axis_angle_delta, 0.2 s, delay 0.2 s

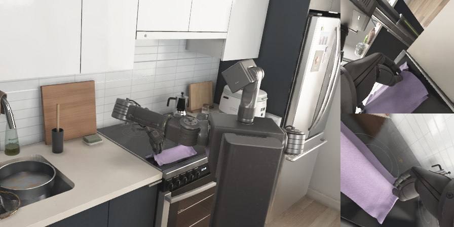R 559 165 964, 13 -11 -98, 73 68 2, 0, tips 13 36 102, 18 48 104, 3 48 105, -10 45 102, -23 46 92. L 409 331 965, 10 -14 -99, 71 70 -2, 0, tips 13 -35 103, 18 -47 105, 3 -46 104, -11 -42 102, -24 -44 92. Camera -1170 345 1739, 94 -4 -33, 0 -99 11

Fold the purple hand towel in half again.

right position: 0.8 1.9 2.8; rotation: 0.72 -0.69 0.11 7.7; thumb: 0.0 0.2 -0.1; index: 0.0 -0.3 -0.1; middle: 0.0 0.0 -0.1; ring: 0.0 0.1 0.0; little: 0.0 0.0 0.0
left position: 0.3 1.3 2.7; rotation: 0.57 -0.82 0.09 13.6; gripper: 0.0; thumb: 0.1 -0.7 -0.2; index: -0.1 0.6 -0.2; middle: 0.0 0.0 0.0; ring: 0.0 0.0 0.0; little: 0.0 -0.1 0.0
